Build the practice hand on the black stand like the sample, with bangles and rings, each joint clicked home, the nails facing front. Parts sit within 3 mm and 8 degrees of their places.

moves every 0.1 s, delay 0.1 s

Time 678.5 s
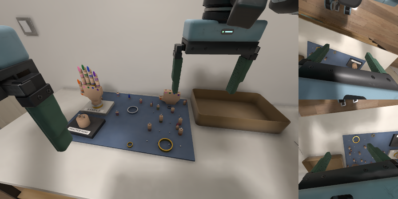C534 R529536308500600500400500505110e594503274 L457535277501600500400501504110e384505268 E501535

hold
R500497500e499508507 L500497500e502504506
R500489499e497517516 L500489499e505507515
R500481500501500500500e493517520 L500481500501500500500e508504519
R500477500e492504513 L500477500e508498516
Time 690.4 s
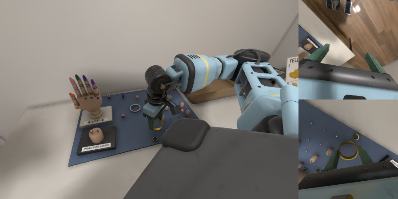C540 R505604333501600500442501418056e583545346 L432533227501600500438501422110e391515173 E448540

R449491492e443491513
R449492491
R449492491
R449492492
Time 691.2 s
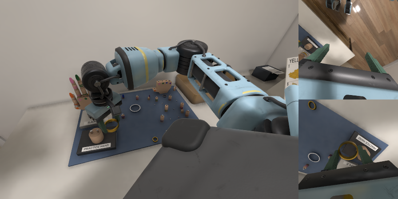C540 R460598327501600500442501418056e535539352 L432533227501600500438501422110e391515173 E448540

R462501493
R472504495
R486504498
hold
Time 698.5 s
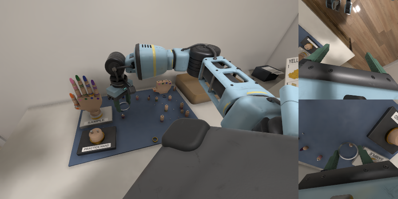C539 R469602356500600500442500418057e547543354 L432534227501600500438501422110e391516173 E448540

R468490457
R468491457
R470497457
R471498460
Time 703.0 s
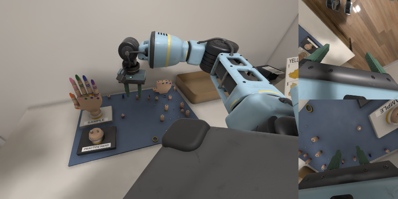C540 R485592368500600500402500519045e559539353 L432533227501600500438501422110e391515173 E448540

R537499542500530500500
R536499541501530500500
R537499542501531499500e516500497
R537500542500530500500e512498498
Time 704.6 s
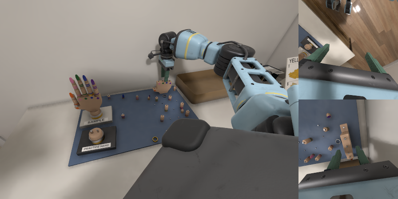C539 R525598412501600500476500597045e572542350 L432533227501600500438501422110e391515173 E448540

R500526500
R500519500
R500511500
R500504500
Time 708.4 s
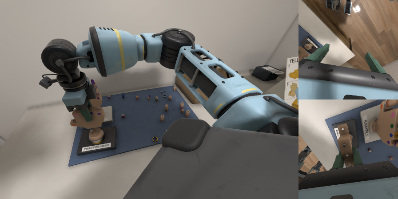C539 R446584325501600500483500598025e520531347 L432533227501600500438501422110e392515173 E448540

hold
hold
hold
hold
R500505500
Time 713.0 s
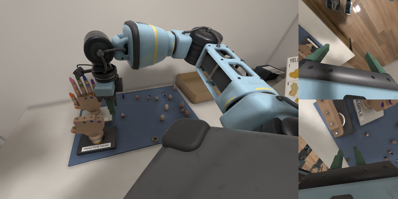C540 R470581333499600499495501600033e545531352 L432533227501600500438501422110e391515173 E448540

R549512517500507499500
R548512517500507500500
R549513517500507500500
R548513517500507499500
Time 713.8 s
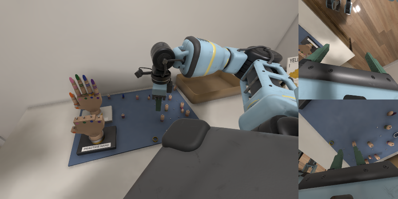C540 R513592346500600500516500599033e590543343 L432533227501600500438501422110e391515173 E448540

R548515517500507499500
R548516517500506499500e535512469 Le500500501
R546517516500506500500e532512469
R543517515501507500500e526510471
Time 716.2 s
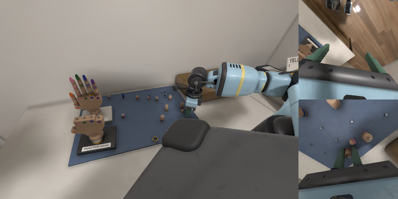C540 R551618359500600500534500594017e616550320 L432533227501600500438501422110e391515173 E448540

hold
hold
R496489498
R489477496500499500500
R475473492500497500500
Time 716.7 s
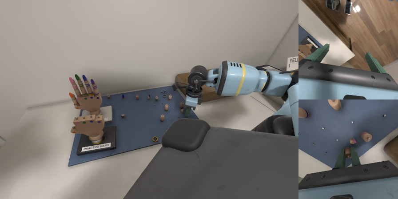C540 R549615358500600500534500594017e615550320 L432533227501600500438501422110e391515173 E448540

R463474488500497500500
R457477486500497499500
R455478485500497500500
R453479484499496500500
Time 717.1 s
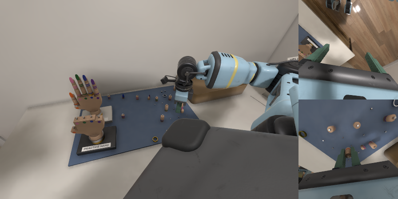C540 R533604353501600500530499595017e608548328 L432533227501600500438501422110e391515173 E448540

R453480484499496500500
R452481485500496500500
R453482485500497500500e456487525
R453482485500497500500e454484521 Le501498499
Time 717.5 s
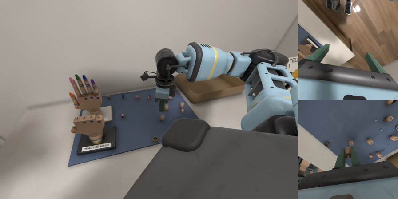C540 R512596347501600500524500597017e591544342 L432533227501600500438501422110e391515173 E448540

R453482484500497501500e452484518
R453482484500496501500e451485514
R452483484500496500500e449484511
R452484485500496500500e448484507
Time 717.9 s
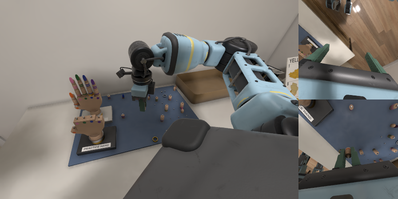C540 R492588341501600500519500598017e571537350 L432533227501600500438501422110e391515173 E448540

R451484484500497500500
R452484484500497501500
R452485484500496501500
R452486484500496500500
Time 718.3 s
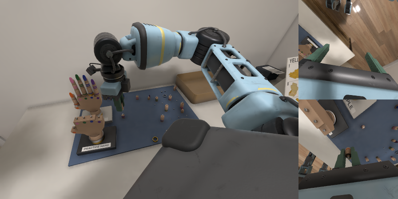C540 R470581334501600500514500599017e548531352 L432533227501600500438501422110e392515173 E448540

R451487484500496500500e450489489
R451488484500497501500e451487485
R451489484500497501500
R453493485500496500500
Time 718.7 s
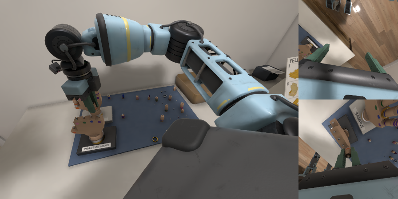C540 R449576328501600500509500600017e526526348 L432533227501600500438501422110e391515173 E448540

R455498486500497500500
R465504489501498501500
R476510492501498501500
R489508497
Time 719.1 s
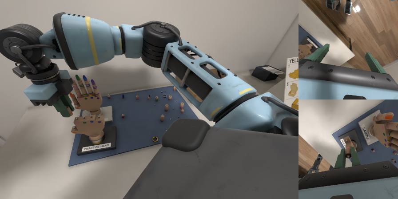C539 R432576323501600500505500600017e507526340 L432533227501600500438501422110e392515173 E448540

R497503499
hold
hold
R500511500
R501523500
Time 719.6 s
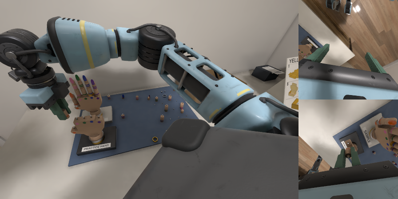C540 R430578322501600500504500600017e504527339 L432533227501600500438501422110e391515173 E448540

R501528500
R500526500
R500520500
R500513500
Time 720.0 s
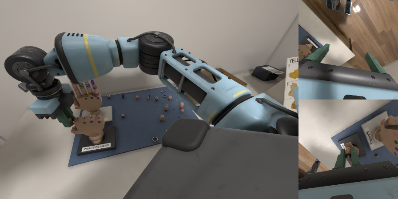C540 R430588322501600500504500600017e504532340 L432533227501600500438501422110e391515173 E448540

R501506500
hold
R501502501
R500502502
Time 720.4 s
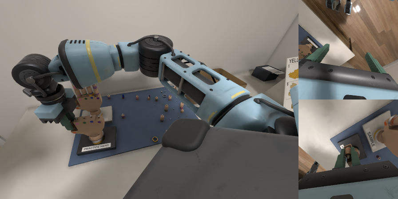C539 R430592322500600500504500600017e505534340 L432533227501600500438501422110e391515173 E448540

R499503501
R499502499
hold
R500503498
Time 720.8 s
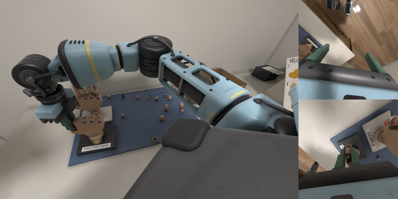C539 R430592322501600500504500600017e504534340 L432533227501600500438501422110e391515173 E448540

R501507499
R501510500
R500509500
hold
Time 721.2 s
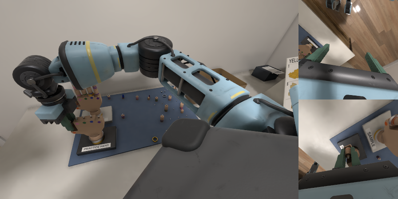C539 R430593322500600501504499600017e504534341 L432533227501600500438501422110e391515173 E448540

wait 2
R500508500
R500511500
R500512500
R500511500
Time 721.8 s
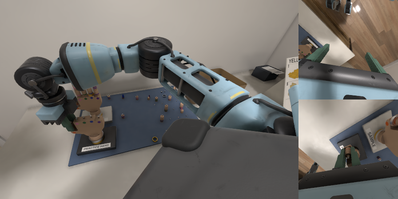C539 R429594322500600501504499600017e504535341 L432533227501600500438501422110e391515173 E448540

R500505500
R500500500
R500499500
hold
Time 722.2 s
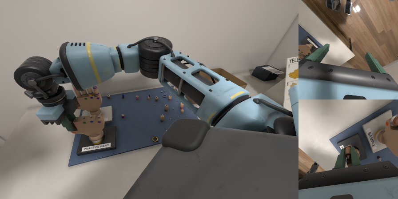C540 R430593322501600500504500600017e505535340 L432533227501600500438501422110e391515173 E448540

hold
R500499500500500500518
hold
hold
hold
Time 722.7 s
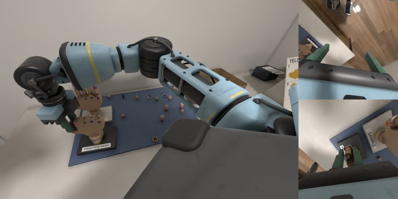C540 R430593322501600500504500600033e504535340 L432533227501600500438501422110e391515173 E448540

R500493500
R500480500
R503468501e504482499 Le500500499
R509460504e510477501
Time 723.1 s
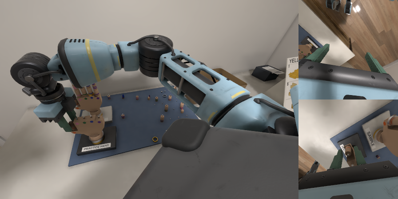C540 R430589322501600500504500600035e505533340 L432533227501600500438501422110e391515173 E448540

R520462510
R533472517
R541485523
R544494526499501500500
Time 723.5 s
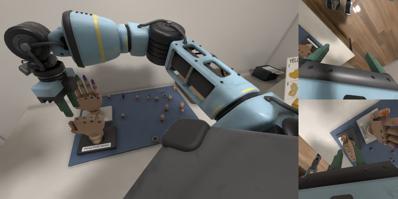C539 R438574326500600500504500600035e513525343 L432533227501600500438501422110e392515173 E448540

R544500527
R544504528
R543506529
R543508530500501499500e545508508
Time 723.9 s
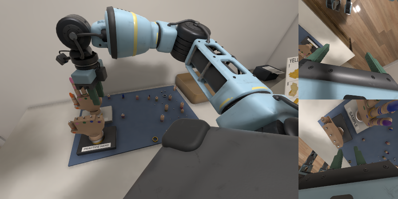C540 R458573337500600500505500600035e533527350 L432533227501600500438501422110e392515172 E448540

R541510530e544508505
R540511531e542510503
R540512532e541511500 Le499502502
R539512533500501500500
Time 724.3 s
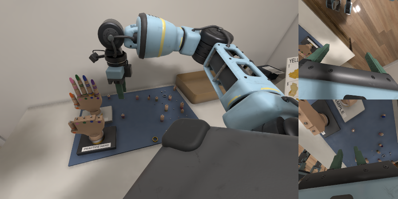C540 R476577350501600500506500600035e552532353 L432534227501600500438501422110e391515172 E448540

R538514533
R536513534
R536516534
R536516535
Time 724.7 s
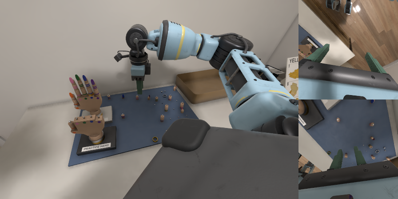C540 R493583364500600500507500600035e568536351 L432533227501600500438501422110e391515173 E448540

R534517535501501500500
R533518536
R532519536
R532520537500501500500
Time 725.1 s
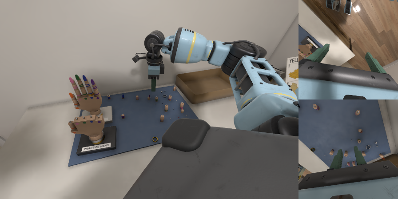C540 R509590379500600500508500600035e579541348 L432533227501600500438501422110e391515173 E448540

R529522536
R526524533
R521525528e501501501
R514523520
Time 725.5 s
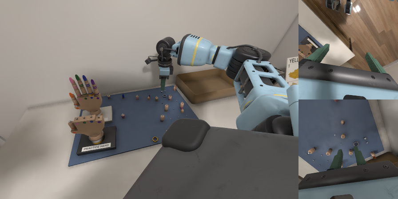C540 R522600394501600500508500600035e582544346 L432533227501600500438501422110e391515173 E448540

R507516511
R503509504
hold
hold
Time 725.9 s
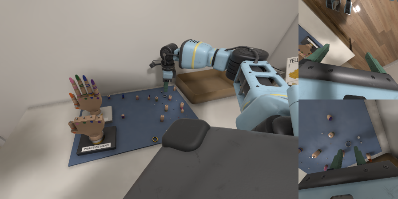C540 R526607400501600500508500600035e582544347 L432533227501600500438501422110e391516173 E448540

hold
R500512500500501500500
R500525500
R500528500
R500524500
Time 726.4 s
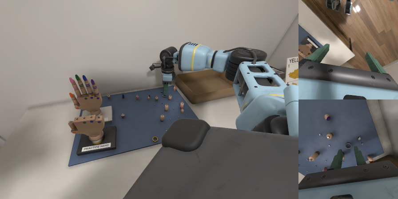C539 R526612400501600500509500600035e581545347 L432533227501600500438501422110e391516173 E448540

R500517500
R500511500
hold
hold
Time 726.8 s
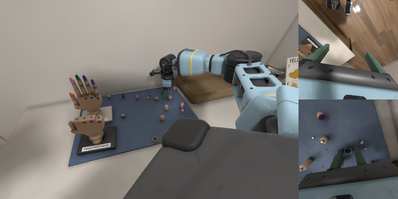C540 R526620400501600500509500600035e580547347 L432533227501600500438501422110e391515173 E448540

R500500500500500500466
hold
hold
hold
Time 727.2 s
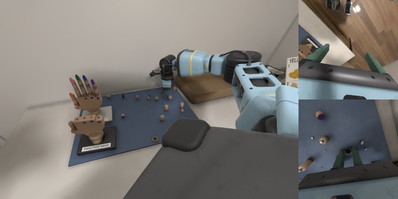C540 R526621400501600500509500600022e580547348 L432533227501600500438501422110e391515173 E448540

hold
hold
R497488496
R493477490500499500500
R485473480500498500500
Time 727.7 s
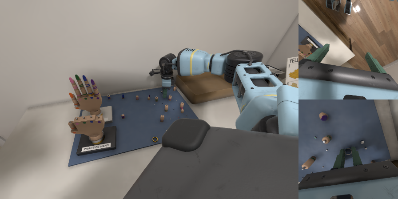C540 R525617398501600500509500600022e580547347 L432533227501600500438501422110e391515173 E448540

R478475470500497500500
R472476464500497500500
R470478463499497499500
R468480463499497500500e489492505
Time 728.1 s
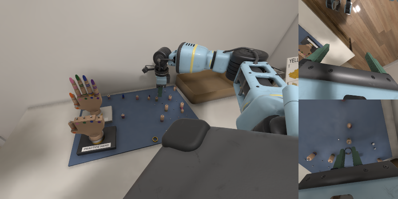C540 R515606386501600501505499600022e582545347 L432533227501600500438501422110e391515173 E448540

R467481464499497500500e485490506
R467481465500497500500
R466481464500497500500
R465481466499497500500
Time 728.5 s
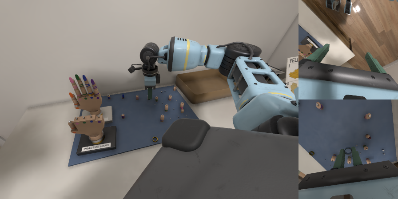C540 R500598370501600501500499600022e575541349 L432533227501600500438501422110e391515173 E448540

R464482467499497500500
R462483466500497500500
R462483467500497500500e465486503
R462483468499497500500
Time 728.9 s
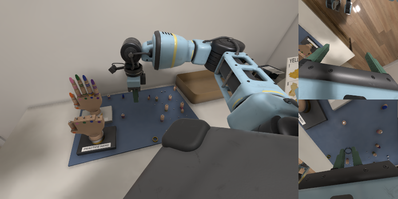C540 R484590356501600500496500600022e563538352 L432533227501600500438501422110e391515173 E448540

R461483469500497500500
R460485470500497500500
R459485470500497501500
R459486470500497501500
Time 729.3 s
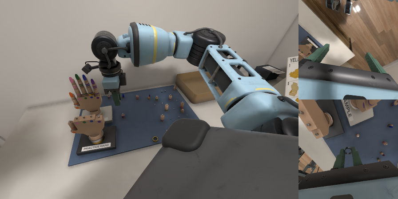C540 R467582343501600500491500600022e545532352 L432532227501600500438501422110e392515173 E448540

R458486471500497500500e455487489
R457488473500497500500e455488486
R456490473500497500500e454492483
R457494475500498500500e456495481
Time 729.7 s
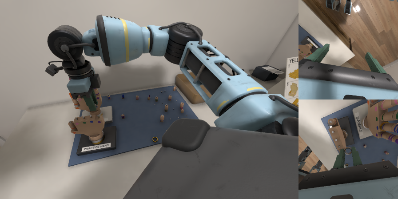C539 R448577331501600500487500599022e525527348 L432533227501600500438501422110e391515173 E448540

R459497478500498501500
R467504483500498501500
R478511489500498500500
R489508495
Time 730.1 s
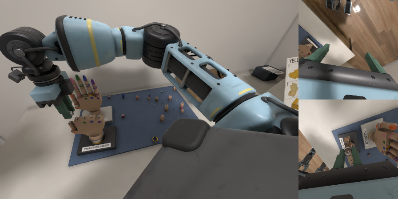C539 R432578323501600500484500599022e508527341 L432533227501600500438501422110e391516173 E448540

R497503499
R500500500500500501500
hold
R500502500
